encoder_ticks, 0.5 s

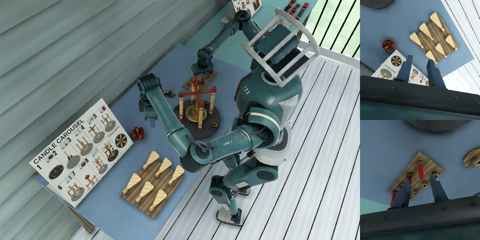R joints 101 56 -111 124 77 -85 123, 397 -253 122, 14 -20 -97, 80 60 -1, 40. L joints 121 54 -96 92 -71 108 -118, 450 297 353, 0 0 -100, -37 93 0, 32. Torso joints 407. Base. Camera 120 934 1249, 20 -59 -78, -95 -32 0
3203,2680,784,3464,2922,1084,3445,40,3422,2660,956,3098,1244,3277,705,32,407,0,0,2048

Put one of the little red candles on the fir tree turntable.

3186,2683,774,3453,2892,1098,3446,40,3421,2660,956,3098,1243,3277,705,32,407,0,0,2048
